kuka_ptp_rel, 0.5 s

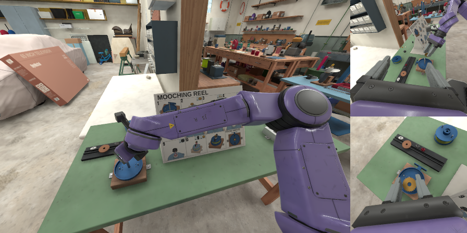R joints 130 23 77 115 79 62 36, 435 85 143, 44 43 -79, 70 -71 0, 37. L joints 140 95 78 103 120 89 -89, 433 343 317, 43 -84 -32, -88 -31 -36, 94. Torso joints 613. Base. Camera 135 -21 495, 79 -20 -58, -25 -97 0

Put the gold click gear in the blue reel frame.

R: PTP_REL {A1 -1.52, A2 -3.05, A3 -0.67, A4 -3.84, A5 -0.55, A6 -0.89, A7 -0.54}
R: GRIP(31.1)
L: PTP_REL {A1 0.02, A2 0.00, A3 0.03, A4 0.08, A5 -0.02, A6 -0.03, A7 0.09}
